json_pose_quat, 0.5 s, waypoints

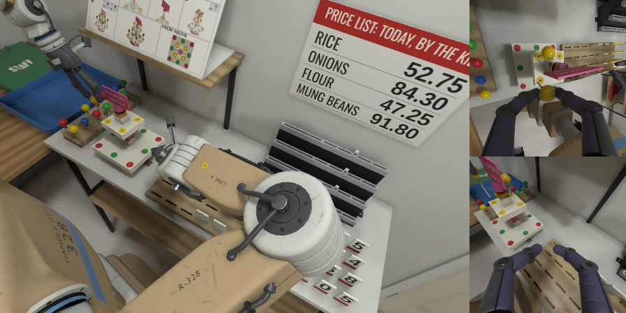R 412 3 1071, 45 62 -64, 81 -59 0, 17, tips 0 -17 146, 0 17 146. L 367 269 1106, 16 -40 -90, 9 -90 42, 20, tips 0 18 145, 0 -19 146. Base. Camera 118 -365 1617, 55 32 -77, 62 -78 12
{"right": {"position": [0.412, 0.003, 1.071], "rotation": [0.193, -0.808, -0.409, -0.378], "gripper": 0.017, "thumb": [0.000, -0.017, 0.146], "index": [0.000, 0.017, 0.146]}, "left": {"position": [0.367, 0.269, 1.106], "rotation": [0.209, 0.974, 0.063, 0.068], "gripper": 0.020, "thumb": [0.000, 0.018, 0.145], "index": [0.000, -0.019, 0.146]}, "base": [0.000, 0.000, 0.000]}

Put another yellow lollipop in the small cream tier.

{"right": {"position": [0.412, 0.004, 1.071], "thumb": [0.000, -0.017, 0.145]}, "left": {"position": [0.370, 0.256, 1.102], "rotation": [0.214, 0.974, 0.048, 0.060], "gripper": 0.005, "thumb": [0.000, 0.010, 0.142], "index": [0.000, -0.006, 0.142]}}
